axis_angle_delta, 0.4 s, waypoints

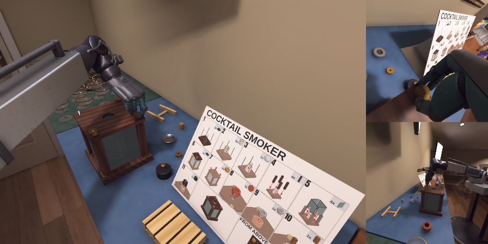R 749 213 1082, 2 1 -100, 20 -98 -1, 20, tips 15 29 122, 24 63 123, 6 64 122, -8 28 65, -17 31 56. Base. Camera 366 -294 1457, 65 52 -56, 61 -79 -2

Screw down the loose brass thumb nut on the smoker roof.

position: 0.0 0.0 0.1; rotation: -0.03 0.04 -1.00 13.9; gripper: 0.6; thumb: 0.3 1.4 -0.5; index: -0.2 -0.8 -0.2; middle: 0.0 -0.3 -0.1; ring: 0.0 0.1 -0.2; little: 0.0 0.0 0.0
base: 0.0 0.0 0.0
